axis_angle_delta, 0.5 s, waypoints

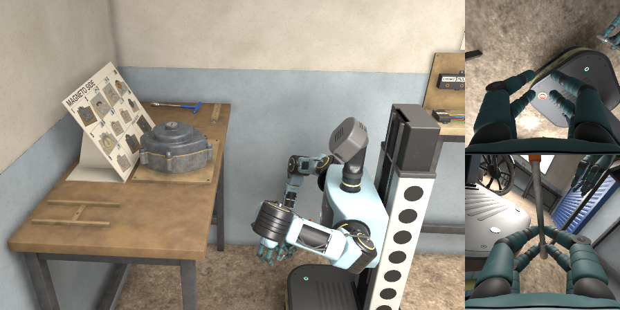R 226 -199 313, 4 100 5, 85 -6 53, 3, tips 18 -11 131, 19 8 130, -19 14 131, -19 -11 131. L 300 0 461, -1 -1 -100, -62 -79 1, 22, tips 18 20 131, 19 -19 131, -19 -19 131, -19 19 131. Base. Camera 375 1163 1520, 5 -88 -47, -100 -6 0

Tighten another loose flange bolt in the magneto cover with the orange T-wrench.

right position: 0.0 0.0 1.6; rotation: -0.02 1.00 0.05 20.7; gripper: 0.0; thumb: 0.0 1.1 -0.5; index: 0.0 -1.2 -0.6; middle: 0.0 -1.9 -0.8; ring: 0.0 1.7 -0.8
left rotation: -0.15 -0.99 0.03 0.1; gripper: 2.3; middle: 0.0 0.0 0.0; ring: 0.0 -0.1 0.0
base: 0.0 0.0 0.0
